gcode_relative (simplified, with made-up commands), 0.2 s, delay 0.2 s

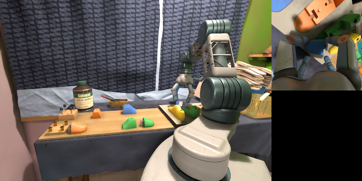R 198 -456 72, -3 28 -96, 66 73 19, 83, tips 0 -51 157, 51 0 158, 0 51 157, -51 0 157. Base. Camera 55 339 324, 51 -82 -25, -85 -53 1

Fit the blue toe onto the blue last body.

G91 G1 X-0.5 Y2.5 Z-8.6 A0.0 B0.0 C0.0 S83.1
